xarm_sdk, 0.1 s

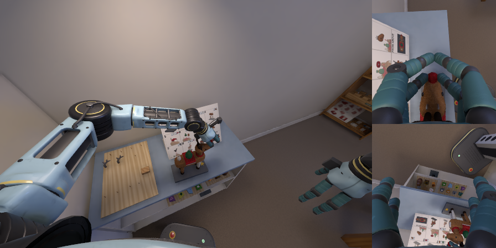R 302 -381 377, 0 0 -100, -71 71 1, 112, tips 19 -66 131, 19 66 131, -19 66 131, -19 -66 131. L 518 -76 284, 26 -51 -82, -90 -45 0, 0, tips 19 7 131, 19 -6 131, -19 -16 131, -19 13 132. Base. Camera 132 9 798, 67 10 -73, 14 -99 0
right.set_servo_cartesian([302.2, -381.3, 377.4, 179.7, 0.1, -135.0])
right.set_gripper_position(850)
right.move_thumb(18.6, -65.9, 131.1)
right.move_index(18.6, 65.8, 131.2)
right.move_middle(-18.6, 65.8, 131.2)
right.move_ring(-18.6, -65.7, 131.2)
left.set_servo_cartesian([517.5, -76.0, 284.3, -179.7, -34.7, -63.7])
left.set_gripper_position(0)
left.move_thumb(19.0, 6.8, 130.8)
left.move_index(18.6, -6.4, 130.7)
left.move_middle(-18.6, -16.5, 131.4)
left.move_ring(-18.6, 12.6, 131.5)
base.move(0.0, 0.0, 0.0)

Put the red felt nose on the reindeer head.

right.set_servo_cartesian([302.1, -381.3, 377.4, 179.7, 0.0, -135.0])
right.move_thumb(18.6, -65.8, 131.2)
right.move_index(18.6, 65.7, 131.2)
right.move_middle(-18.6, 65.7, 131.2)
left.set_servo_cartesian([517.4, -74.6, 282.7, -179.8, -34.9, -63.6])
left.move_thumb(19.0, 4.1, 130.5)
left.move_index(18.6, -3.0, 129.7)
left.move_middle(-18.6, -10.8, 130.2)
left.move_ring(-18.6, 7.4, 129.9)
base.move(0.0, -0.1, 0.0)
